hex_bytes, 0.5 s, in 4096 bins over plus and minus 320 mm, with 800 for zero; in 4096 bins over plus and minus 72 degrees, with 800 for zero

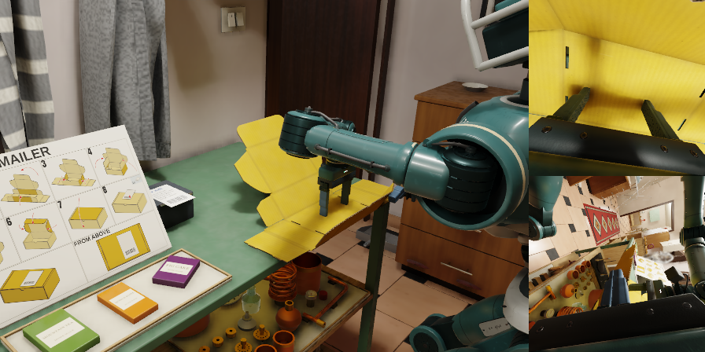R 354 547 1188, -64 24 -74, -16 -97 -17, 0. L 202 583 1205, 0 100 0, -67 0 -74, 88. Base. Camera 1359, 1 38 92, 100 -2 0

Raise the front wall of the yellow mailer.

6858367EF807805802FFF800800800800800800329800800800
